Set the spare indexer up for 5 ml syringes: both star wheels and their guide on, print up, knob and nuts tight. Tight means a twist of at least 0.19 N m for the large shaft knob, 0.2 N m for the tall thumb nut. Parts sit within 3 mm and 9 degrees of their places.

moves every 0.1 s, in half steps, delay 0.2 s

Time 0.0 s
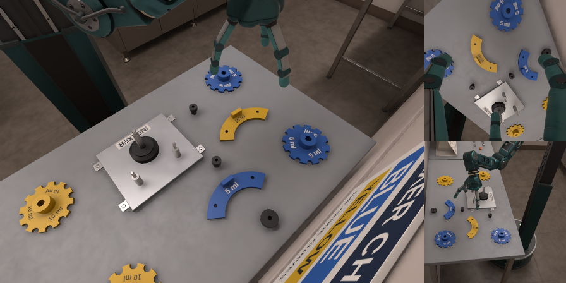C558 R515583349509599490460495408148t500416653i573542653m427542653e445552353

hold
R500492500t500506500i495497500m505497500
R500482500t500512500i490494500m510494500
R498472500500500498500t500511500i490494500m510494500
R498468498499500494500t500509500i491495500m509495500
R488474490499504484500t500506500i491495500m509495500
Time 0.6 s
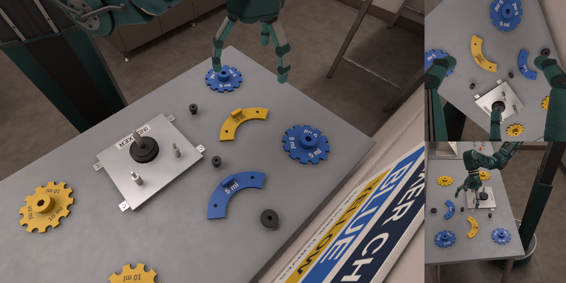C558 R515580349510599490460495408133t500425653i565537653m435537653e445552353

R473488476497506472500t500505500i491495500m509495500
R452502458496510456500t500505500i491495500m509495500
R432506439494514444500t500507500i491495500m509495500
R417514428491520439500t500508500i490494500m510494500
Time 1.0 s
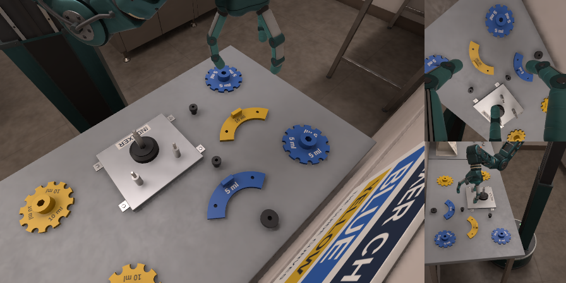C558 R513576347520597489458498409113t500433653i555532653m445532653e441556352

R412528423488522437500t500508500i490494500m510494500
R412544421489524441500t500508500i490494500m510494500
R414558420488528447500t500508500i490494500m510494500
R418566420491530461500t500508500i495497500m505497500
